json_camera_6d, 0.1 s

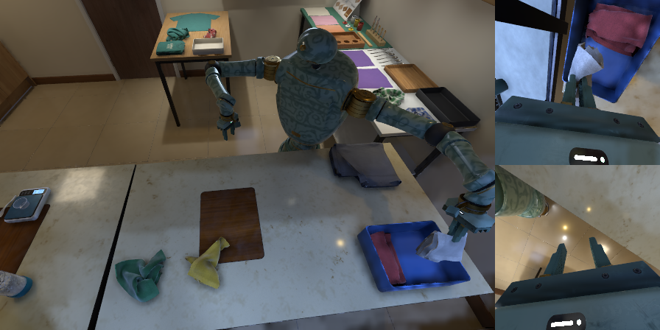R -97 -158 1176, 0 61 79, -63 62 -48, 44. L 682 237 731, 3 87 48, -8 -48 87, 8. Base. Camera 981, -1 -61 -79
{"right": {"position": [-0.097, -0.158, 1.176], "rotation": [0.779, 0.494, -0.387, -0.627, 0.616, -0.476], "gripper": 0.044}, "left": {"position": [0.682, 0.237, 0.731], "rotation": [-0.996, 0.067, -0.057, -0.082, -0.480, 0.874], "gripper": 0.008}, "base": [0.000, 0.000, 0.000]}

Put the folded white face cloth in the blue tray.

{"right": {"position": [-0.097, -0.159, 1.176], "rotation": [0.779, 0.494, -0.387, -0.627, 0.617, -0.476], "gripper": 0.044}, "left": {"position": [0.702, 0.263, 0.715], "rotation": [-0.996, 0.071, -0.051, -0.077, -0.434, 0.897], "gripper": 0.004}, "base": [0.000, 0.000, 0.000]}
